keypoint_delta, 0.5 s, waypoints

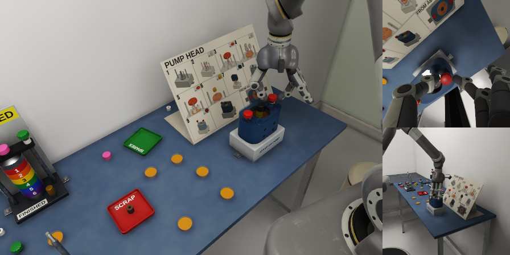R 220 529 706, 3 100 0, 100 -3 -6, 29, tips 0 -27 175, 30 102 173, 0 25 178, -30 105 172. Base. Camera 703, -5 68 74, 100 7 0

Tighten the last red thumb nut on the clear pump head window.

R502499495518501460475500557t500499500i500521484m500502500r500518487 B500500500
